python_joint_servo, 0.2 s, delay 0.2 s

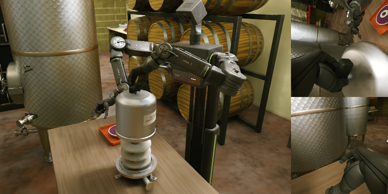R joints 108 36 -146 111 20 -64 -168, 597 -231 234, 65 34 -68, 46 -89 0, 45, tips 12 0 105, 12 78 106, 5 37 62, -8 34 55, -18 32 50. L joints 88 35 -67 104 73 -69 -20, 568 46 457, 52 11 -85, -21 98 0, 16, tips 15 -25 104, 17 -53 105, 4 -53 105, -10 -52 102, -23 -50 91. Torso joints 928. Camera 1203 744 802, -65 -66 -38, -71 71 -1
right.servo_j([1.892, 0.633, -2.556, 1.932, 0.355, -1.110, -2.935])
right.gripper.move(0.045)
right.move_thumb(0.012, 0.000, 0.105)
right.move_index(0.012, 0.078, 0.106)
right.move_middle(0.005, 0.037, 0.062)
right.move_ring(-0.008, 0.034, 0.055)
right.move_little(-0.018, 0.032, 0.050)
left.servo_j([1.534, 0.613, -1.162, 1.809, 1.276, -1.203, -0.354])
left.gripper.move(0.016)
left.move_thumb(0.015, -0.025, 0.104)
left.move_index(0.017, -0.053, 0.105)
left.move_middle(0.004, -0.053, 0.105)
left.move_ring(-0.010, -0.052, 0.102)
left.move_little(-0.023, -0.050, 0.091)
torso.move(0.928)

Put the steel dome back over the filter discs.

right.servo_j([1.887, 0.633, -2.557, 1.931, 0.349, -1.111, -2.931])
right.move_thumb(0.012, -0.001, 0.105)
right.move_index(0.012, 0.079, 0.106)
right.move_little(-0.017, 0.032, 0.050)
left.servo_j([1.553, 0.579, -1.187, 1.797, 1.262, -1.193, -0.325])
left.gripper.move(0.001)
left.move_thumb(0.013, -0.056, 0.089)
left.move_index(0.017, -0.035, 0.098)
left.move_middle(0.004, -0.044, 0.102)
left.move_ring(-0.010, -0.048, 0.101)
torso.move(0.930)
